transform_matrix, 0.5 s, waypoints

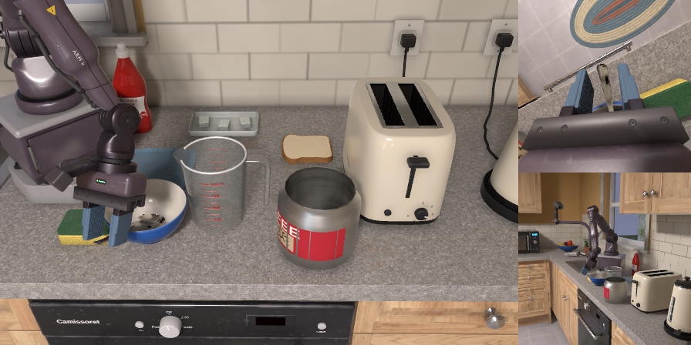R 340 -90 97, 22 -45 -86, -89 -45 0, 36. Camera 901 -284 603, -59 56 -59, 69 72 -1
matrix: 0.390 -0.893 0.225 0.340 -0.771 -0.450 -0.450 -0.090 0.503 0.003 -0.864 0.097; gripper: 0.036

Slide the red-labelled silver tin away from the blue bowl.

matrix: 0.392 -0.893 0.222 0.333 -0.772 -0.451 -0.448 -0.076 0.500 0.004 -0.866 0.125
